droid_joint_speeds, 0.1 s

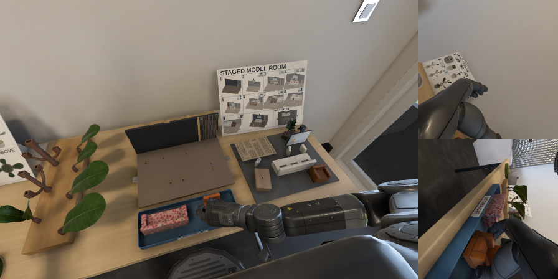R joints 25 55 -87 127 -21 -35 5, 277 -87 31, 70 2 -71, -2 100 1, 52, tips 14 12 124, 24 80 125, 6 80 125, -10 43 56, -22 42 51. L joints -26 12 74 128 103 -51 44, 248 484 378, 81 -57 13, -57 -82 -4, 96, tips 15 12 123, 21 -106 124, 4 -106 125, -13 -107 122, -28 -104 102. Torso joints 371. Base. Head -14 50. Camera 63 -19 665, 62 -16 -77, -25 -97 0

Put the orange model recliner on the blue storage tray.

[-0.08, -0.03, 0.04, -0.07, -0.07, 0.04, 0.02, 0.60, 0.000, 0.000, 0.000, 0.000, 0.000, 0.000, 0.000, 0.000, 0.000, 0.000, 0.000, 0.000, 0.000, 0.000, 0.000, 0.00, -0.01, 0.00, 0.00, 0.01, 0.00, -0.01, 0.00, 0.000, 0.000, 0.000, 0.000, 0.000, 0.000, 0.000, 0.000, 0.000, 0.000, 0.000, 0.000, 0.000, 0.000, 0.000, 0.002, 0.000, 0.000, 0.00, 0.00, 0.00]
